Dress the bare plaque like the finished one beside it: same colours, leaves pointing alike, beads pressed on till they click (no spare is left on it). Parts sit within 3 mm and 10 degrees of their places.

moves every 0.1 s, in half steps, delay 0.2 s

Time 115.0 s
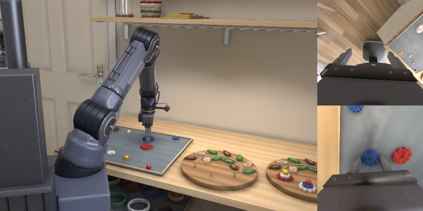C517 R491647596500600500495500400054e488530543 L353580570500600500598500522110e333510496

R498498498500500500495
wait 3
R500478498
R503456493
R520434474
R538428453500498500500
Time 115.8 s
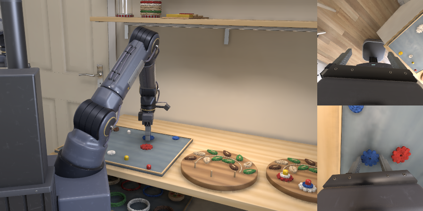C517 R491643596500600500495500400054e488528541 L353580571500600500598500522110e333510496

R559444429500494500500
R572472410500492500500
R578490403500494500500
R578496403500494500500
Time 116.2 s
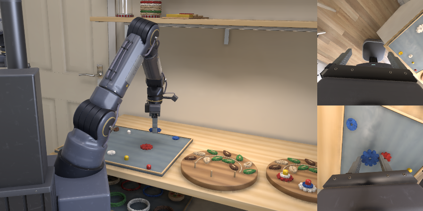C517 R503632582500600500499500400054e488520526 L353580570500600500598500522110e333510496

R580498403500492500500
R579498405500492500500
R578500403498494500500
R579498405498494500500
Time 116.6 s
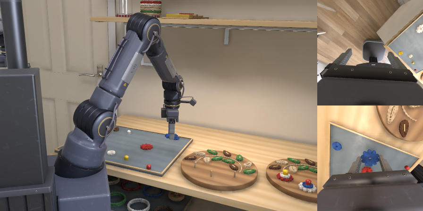C517 R519632564500600501503501400054e488517518 L353580570500600500598500522110e333510496

R579498405500492500500
R580498401500492498500
R578498403500492498500
R578498403500492500500
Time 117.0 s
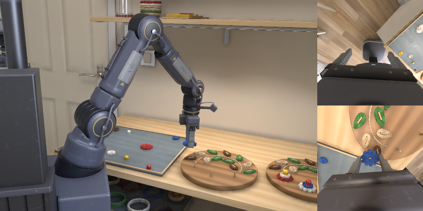C517 R538632541500600500509500400054e491517512 L353580570500600500598500522110e333510496

R580500403500492500500e536518484
R578500403500492498500
R576498403500492498500
R572500410500494500500
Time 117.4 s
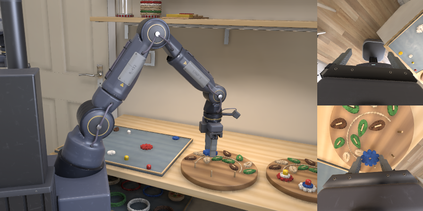C517 R554632523500600500514500401054e496520511 L353580571500600500598500522110e333510496

R560508426500496500500
R543514446500496498500
R523518470
R506518489
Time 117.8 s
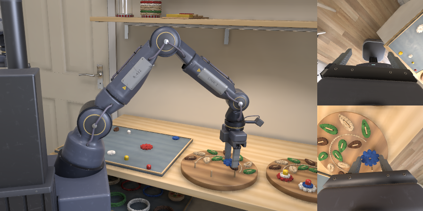C517 R569633506500600500518501402054e505527507 L353580570500600500598500522110e333510496

R500512498
hold
hold
hold
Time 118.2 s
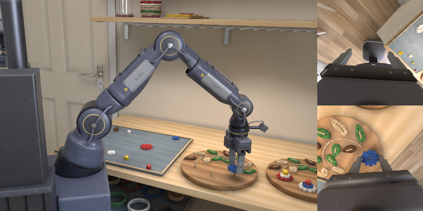C517 R571637503500600500519500402054e509530506 L353580570500600500598500522110e333510496

hold
hold
R498498498
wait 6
R500500498
R500504498
R500506498
R500508498
R498508500
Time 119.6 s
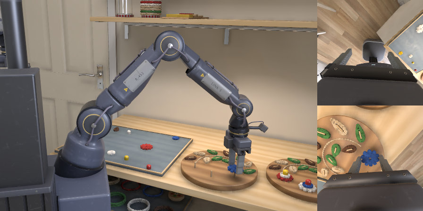C517 R571637503500600500519500402054e509530506 L353580570500600500598500522110e333510496

R498508500
R500510498
R500510498
R500508498
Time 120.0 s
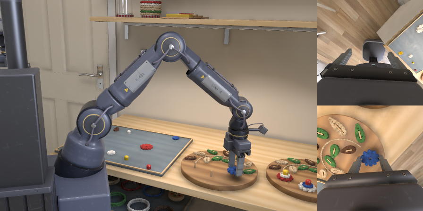C517 R571639503500600500519500402054e510531506 L353580570500600500598500522110e333510496

R498508498500500500500
R498508498
R498510498
R500510498
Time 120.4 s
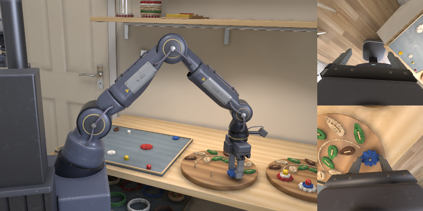C517 R571642503500600500519500402054e511532506 L353580570500600500598500522110e333510496

R500508498
R498506498
hold
hold
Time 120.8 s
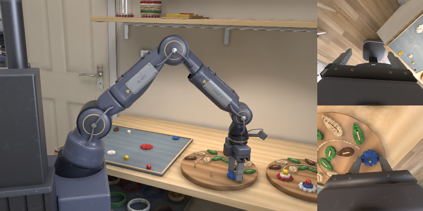C517 R571644503500600500519500402054e512533506 L353580570500600500598500522110e333510496

R500500500500500500510
R500500500500500500504
hold
hold
hold
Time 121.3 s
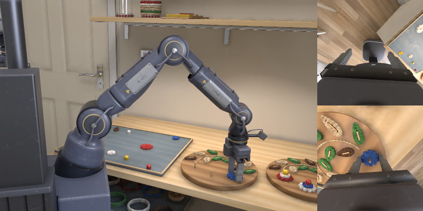C517 R571644503500600500518500402054e512533507 L353580570500600500598500522110e333510496

R498498498
R498494498
R496478499
R490458502500498500500
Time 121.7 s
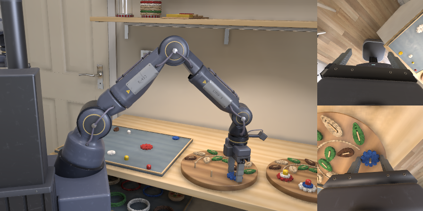C517 R571644503500600500519500402058e512533507 L353580570500600500598500522110e333510496

R462444513500494500500
R429442525500488500484
R401458536500484500500
R387482540500482500500
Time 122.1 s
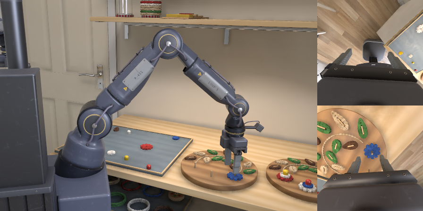C517 R565635505500600500522500402058e507528507 L353580570500600500598500522110e333510496

R382496543500480502500
R378498544500480502500
R380498543500482502500
R380498543500482500500
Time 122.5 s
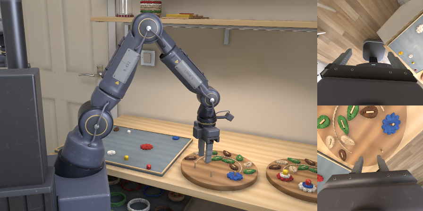C517 R538632515500600500537500407042e487514506 L353580570500600500598500522110e333510496

R380500543500480500500
R380500543500480502500
R384498543500482502500
R384498543502482502500
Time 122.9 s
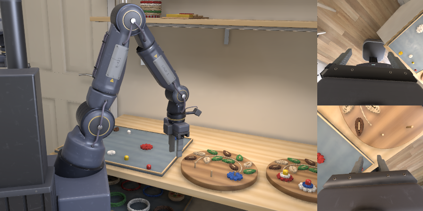C517 R515632524501600499548499412042e477510503 L353580570500600500598500522110e333510496

R382498543502480502500e467492484
R380500543500480502500
R382500543500482500500
R382500545500482502500
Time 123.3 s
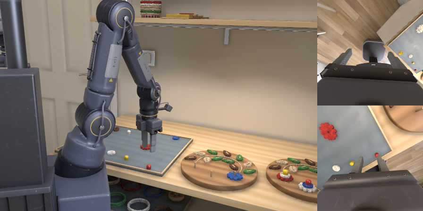C517 R487632534501600500562499421042e467507497 L353580570500600500598500522110e333510496

R382500543500482502500
R380500545500480502500
R382500545500480502500
R382500547501482504500
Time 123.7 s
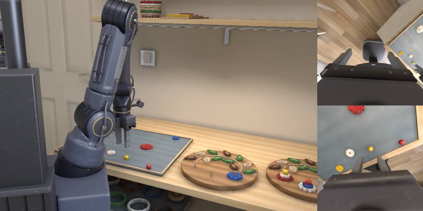C517 R461632543501600500572499431042e475509501 L353580570500600500598500522110e333510496

R382502547501482504500
R388506542500482502500
R408516532502486502500
R433526522502490502500
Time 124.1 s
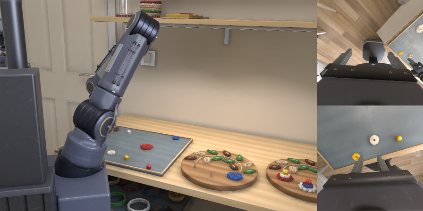C517 R440632552500600500580499441042e488517520 L353580571500600500598500522110e333510496

R465528510e489536567
R488524502e499526539
R500514498e500512514
R502504498500500500500
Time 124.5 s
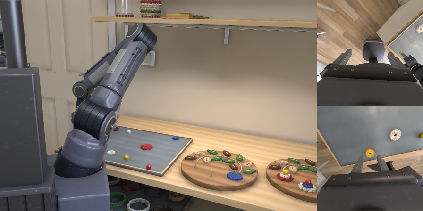C517 R428637556500600500584500446042e486527542 L353580570500600500598500522110e333509496

hold
hold
R500498498
hold
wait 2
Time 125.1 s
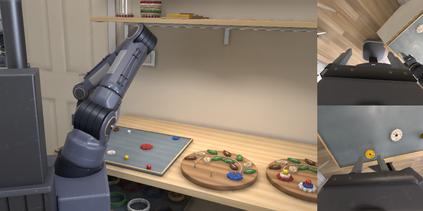C517 R428639556500600500584500446042e486529544 L353580570500600500598500522110e333510496

hold
R500500500
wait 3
R500518498
R500536498
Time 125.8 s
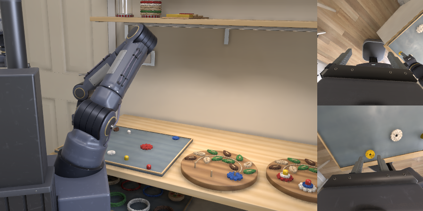C517 R428639556500600500584500446042e486529544 L353580570500600500598500522110e333510496

R500538498
R500528498
R500516498
R500508498500500500485
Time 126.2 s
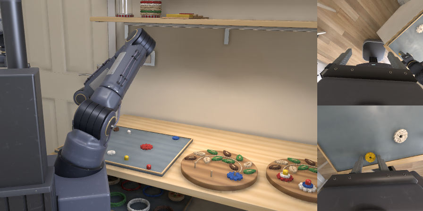C517 R428646556500600500584500446042e484532549 L353580571500600500598500522110e333510496

hold
hold
hold
hold
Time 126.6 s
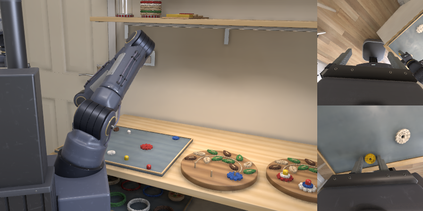C517 R428647556500600500584500446033e484534551 L353580570500600500598500522110e332510496

hold
R500498498500500500493
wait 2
R502478498
R506456497
R530434487500504500500
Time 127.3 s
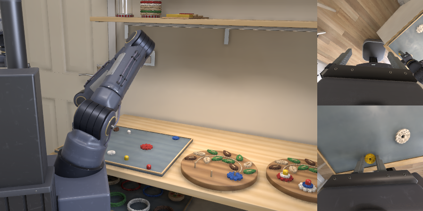C517 R428646556500600500584500446033e484533550 L353580571500600500598500522110e333510496

R561430475500508500500e530434371
R591446464500510500500e517430345
R608476457500510500500e481436347
R616492453500512500500e439436358
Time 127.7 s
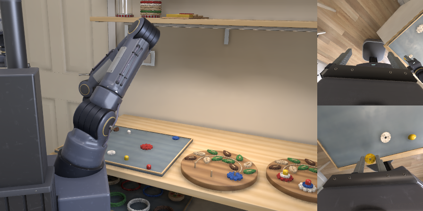C517 R440633552500600500581500442033e489519524 L353580570500600500598500522110e333510496

R617498451500512498500e406446391
R620498453500512498500e406464429
R622498454500512498500e428478460
R620498453500512498500
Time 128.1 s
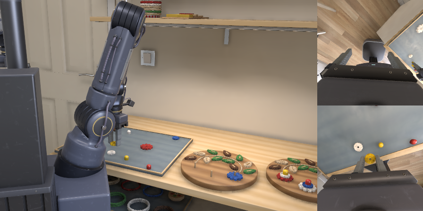C517 R462632544500600500576500435033e477510503 L353580570500600500598500522110e333510496

R617498451498512498500
R618498453498512500500
R622500452500512500500
R621500450500510498500
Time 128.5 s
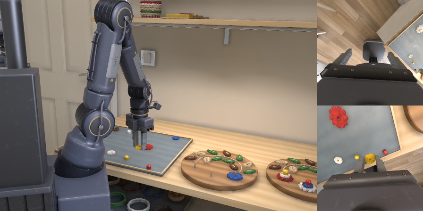C517 R487632534500600500570500428033e467507498 L353580570500600500598500522110e333510496

R619500451498510498500
R621500450498512500500
R620500453498512500500
R620500453498512500500
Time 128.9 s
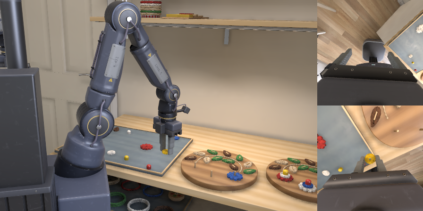C517 R517632524500600501562501421033e476509503 L353580570500600500598500522110e333510496

R618502453500512500500
R618502453500512498500
R618500453500512498500e569540500
R614500454500512500500
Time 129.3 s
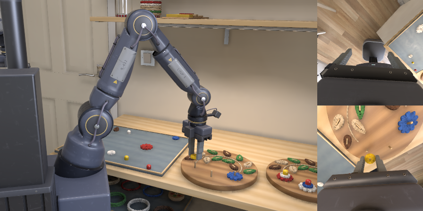C517 R540632515499600500555501417033e486514506 L353580570500600500598500522110e333510496

R608502457500512500500
R591506464500510498500
R568512472500508498500
R538518483
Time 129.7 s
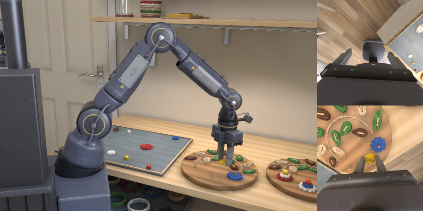C517 R564632506499600500548501412033e501523506 L353580570500600500598500522110e333510496

R511522494
R498514498
hold
hold
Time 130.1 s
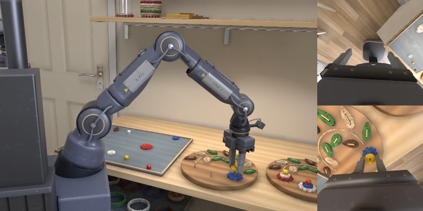C517 R571637503500600500545500411033e509530505 L353580570500600500598500522110e333510496

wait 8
R498500498
R498502498
R500506498
R500508498
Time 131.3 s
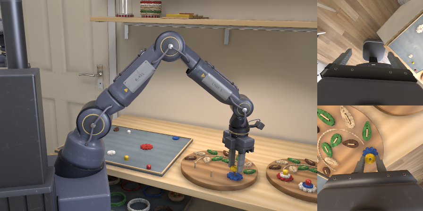C517 R571637503500600500545500411033e509530505 L353580570500600500598500522110e333510496

R500510498
R498510498
R498510500
R498510500
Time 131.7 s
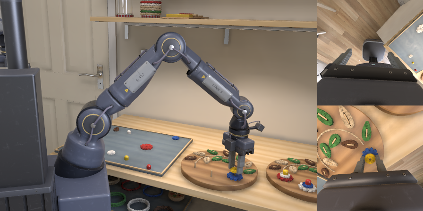C517 R571639503500600500545500411033e510531505 L353580570500600500598500522110e333510496

R500510498
R500508498
R500506498
hold
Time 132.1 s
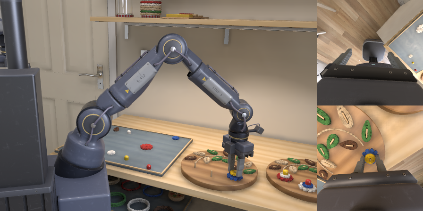C517 R571642503500600500545500411033e511532505 L353580570500600500598500522110e333510496

hold
hold
R498498498500500500510
R498498498500500500504
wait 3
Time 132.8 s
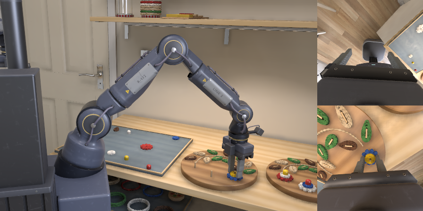C517 R571642503500600500545500411033e511532505 L353580570500600500598500522110e333510496

hold
R498488498
R498470500
R483454517
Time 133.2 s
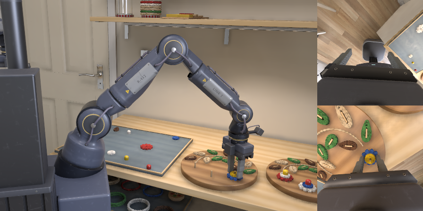C517 R571642503500600500545500411037e511532505 L353580570500600500598500522110e333510496

R455450546
R431462571500500500490
R419480585
R416492590
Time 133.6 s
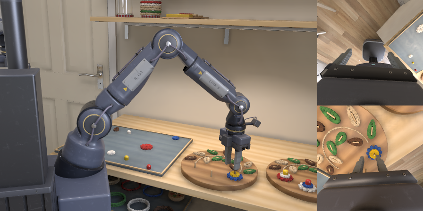C517 R567634508500600500545500411037e505527507 L353580570500600500598500522110e333510496

R415498592
R416498588
R416498588
R413498592
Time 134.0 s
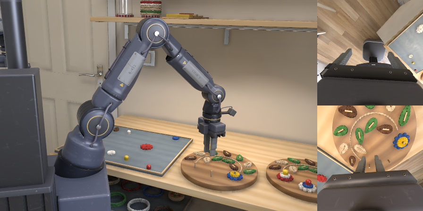C517 R547632530500600500545500411027e493518511 L353580571500600500598500522110e333510496

R416498588
R416498588
R414498590
R412498591e503506520
